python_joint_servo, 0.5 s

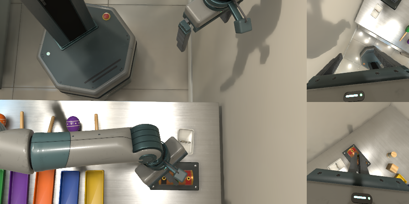R joints 86 12 -99 71 -117 63 62, 823 -10 117, 50 6 -87, 12 -99 0, 7. L joints -39 147 33 114 124 -57 49, 544 260 280, 0 0 -100, 0 -100 0, 128. Torso joints 784. Camera 717 -18 963, -14 10 -99, 57 82 0
right.servo_j([1.508, 0.207, -1.734, 1.245, -2.044, 1.095, 1.084])
right.gripper.move(0.007)
left.servo_j([-0.683, 2.558, 0.569, 1.984, 2.161, -1.003, 0.849])
left.gripper.move(0.128)
torso.move(0.784)

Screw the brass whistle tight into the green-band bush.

right.servo_j([1.502, 0.071, -1.730, 1.102, -2.091, 1.307, 1.487])
right.gripper.move(0.000)
